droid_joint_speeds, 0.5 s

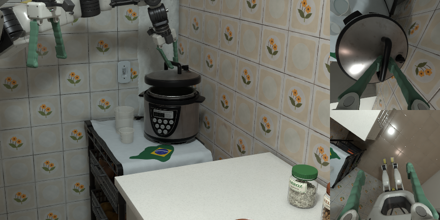R joints 165 -3 -110 92 -63 54 -172, 433 27 424, 0 0 -100, 0 -100 0, 124. L joints 142 73 -120 47 -78 -3 26, 478 893 242, 20 28 -94, 55 76 34, 11. Torso joints 523. Camera 1257 -1076 706, -36 88 -31, 92 39 2

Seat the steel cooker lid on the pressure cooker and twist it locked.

[0.00, 0.00, 0.00, 0.00, 0.00, 0.00, 0.00, 0.00, -0.14, 0.00, -0.01, 0.08, 0.08, -0.04, 0.08, 1.00, 0.000]
